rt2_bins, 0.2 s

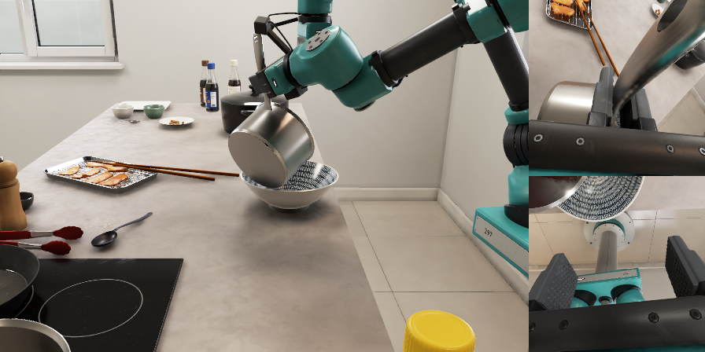R 619 -198 298, 0 0 -100, 0 -100 0, 94. L 747 -106 292, 52 -79 -33, -72 -61 32, 12. Camera 894 869 445, -15 -93 -34, -99 16 0

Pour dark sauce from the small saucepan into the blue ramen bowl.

0 128 128 128 128 128 128 0 125 125 128 132 123 128 254
